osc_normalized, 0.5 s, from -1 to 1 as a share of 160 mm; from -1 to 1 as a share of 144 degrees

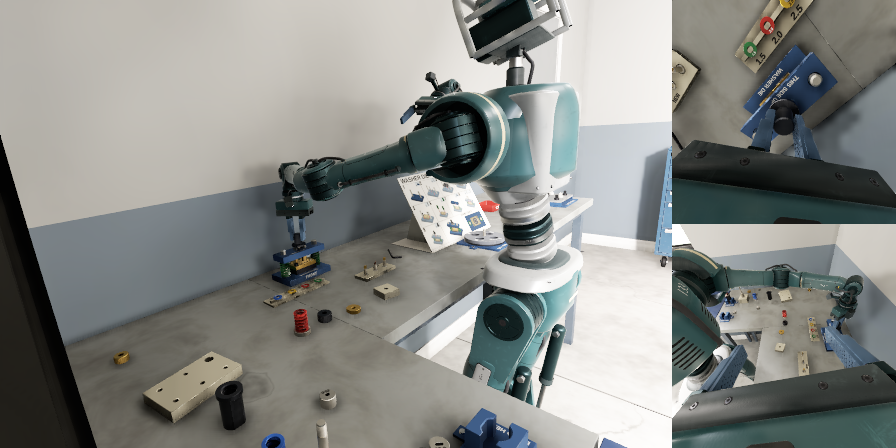R 358 -105 466, -5 90 -44, 99 11 11, 110. L 609 230 135, 0 0 -100, 86 51 0, 25. Base. Camera -344 925 461, 72 -65 -24, -69 -72 -8

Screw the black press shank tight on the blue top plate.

[0.000, 0.000, 0.000, 0.000, 0.000, 0.000, -1.00, 0.002, 0.001, -0.001, 0.000, 0.000, -0.430, 0.99, 0.000, 0.000, 0.000]
